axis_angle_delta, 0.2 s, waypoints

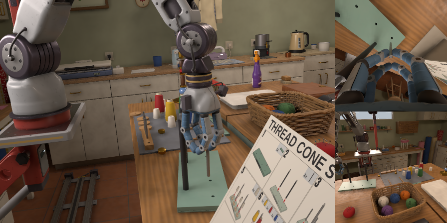R 644 -258 167, 0 0 -100, 53 -85 0, 3, tips 18 -10 147, 18 9 147, -18 6 146, -18 -5 146. Base. Camera 487 -947 458, 11 96 -27, 99 -14 -8

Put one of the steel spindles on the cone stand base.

position: 0.1 -0.1 -3.6; rotation: -0.73 -0.68 0.07 0.3; gripper: 0.0; thumb: 0.0 0.7 -0.3; index: 0.0 -1.0 -0.5; middle: 0.0 -0.8 -0.4; ring: 0.0 0.9 -0.4
base: 0.0 0.0 0.0
